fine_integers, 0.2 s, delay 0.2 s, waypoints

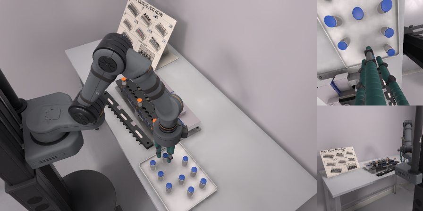R 444 -223 877, 0 0 -100, -79 -61 0, 36. Base. Camera 209 -660 1746, 27 60 -75, 92 -40 1
44369,-22256,87706,28203,-13787,-65,3579,0,0,0

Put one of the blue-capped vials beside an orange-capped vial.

44335,-22250,87694,28201,-13793,-30,1683,-73,-13,5
